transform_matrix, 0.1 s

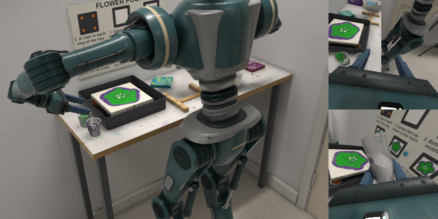R 441 -79 186, 70 71 -12, 62 -51 59, 47. L 228 382 190, -11 -86 -49, -99 13 -1, 72. Base. Camera -763 720 758, 71 -48 -51, -57 -82 -3
right matrix: -0.360 0.621 0.697 0.441 0.484 -0.514 0.708 -0.079 0.798 0.592 -0.115 0.186; gripper: 0.047
left matrix: -0.072 -0.991 -0.112 0.228 -0.489 0.133 -0.862 0.382 0.869 -0.007 -0.494 0.190; gripper: 0.072
base: 0.000 0.000 0.000

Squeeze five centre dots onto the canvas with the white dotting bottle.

right matrix: -0.421 0.431 0.798 0.426 0.673 -0.440 0.594 -0.144 0.608 0.787 -0.105 0.185; gripper: 0.046
left matrix: -0.073 -0.991 -0.113 0.228 -0.488 0.134 -0.862 0.383 0.870 -0.008 -0.493 0.190
